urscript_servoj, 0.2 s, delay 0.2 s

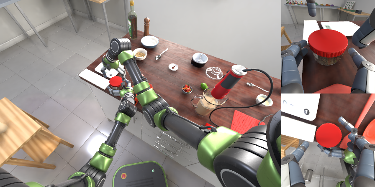R joints -22 40 80 29 -92 138, 646 70 99, 0 -1 -100, -29 -96 1, 100, tips 0 -59 145, 12 58 146, -12 58 147. L joints -32 2 98 -44 -31 145, 638 61 27, 82 49 -29, 51 -86 -1, 106, tips 0 62 146, 12 -61 147, -12 -61 147. Torso joints 633. Base. Head -9 56. Camera 105 -10 696, 55 -8 -83, -15 -99 0
servoj([-0.3926, 0.7054, 1.3945, 0.5144, -1.6066, 2.4066]) # right
rq_move(53) # right
set_thumb([0.000, -0.059, 0.145]) # right
set_index([0.012, 0.058, 0.146]) # right
set_middle([-0.012, 0.058, 0.147]) # right
servoj([-0.5581, 0.0367, 1.7032, -0.7740, -0.5430, 2.5386]) # left
rq_move(41) # left
set_thumb([0.000, 0.062, 0.146]) # left
set_index([0.012, -0.061, 0.147]) # left
set_middle([-0.012, -0.061, 0.147]) # left
set_torso([0.633])
set_base([0.000, 0.000, 0.0000])
set_head([-0.1488, 0.9790])

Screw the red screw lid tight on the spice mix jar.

servoj([-0.3813, 0.8038, 1.3996, 0.5961, -1.7663, 2.3468]) # right
rq_move(52) # right
servoj([-0.6646, -0.0092, 1.7961, -0.8504, -0.6509, 2.6064]) # left
rq_move(43) # left
set_thumb([0.000, 0.061, 0.145]) # left
set_index([0.012, -0.060, 0.147]) # left
set_middle([-0.012, -0.060, 0.147]) # left
set_base([0.000, 0.000, -0.0003])
